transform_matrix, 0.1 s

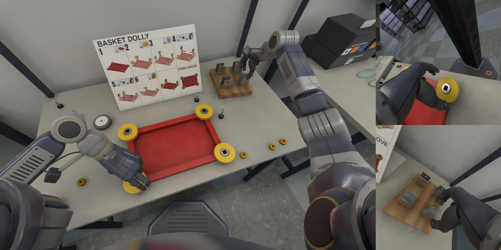R 712 -272 110, 0 0 -100, 98 18 0, 47, tips 14 16 124, 24 78 125, 6 78 125, -10 40 66, -21 39 60. L 231 182 80, -1 0 -100, 44 90 0, 89, tips 15 5 124, 24 -99 126, 7 -99 126, -10 -40 66, -21 -39 59. Base. Head 0 57. Camera 103 0 598, 54 0 -84, 0 -100 0
right matrix: -0.179 0.984 -0.004 0.712 0.984 0.179 -0.002 -0.272 -0.001 -0.005 -1.000 0.110; gripper: 0.047; thumb: 0.014 0.016 0.124; index: 0.024 0.078 0.125; middle: 0.006 0.078 0.125; ring: -0.010 0.040 0.066; little: -0.021 0.039 0.060
left matrix: -0.896 0.444 -0.013 0.231 0.444 0.896 0.003 0.182 0.013 -0.003 -1.000 0.080; gripper: 0.089; thumb: 0.015 0.005 0.124; index: 0.024 -0.099 0.126; middle: 0.007 -0.099 0.126; ring: -0.010 -0.040 0.066; little: -0.021 -0.039 0.059
base: 0.000 0.000 0.000
head: 0.002 0.998

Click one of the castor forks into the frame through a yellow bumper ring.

right matrix: -0.180 0.984 -0.005 0.712 0.984 0.180 -0.002 -0.273 -0.001 -0.005 -1.000 0.107; thumb: 0.015 0.015 0.124; ring: -0.010 0.041 0.066; little: -0.022 0.039 0.060
left matrix: -0.896 0.444 -0.013 0.231 0.444 0.896 0.003 0.182 0.013 -0.003 -1.000 0.081; index: 0.023 -0.098 0.125; ring: -0.010 -0.040 0.065
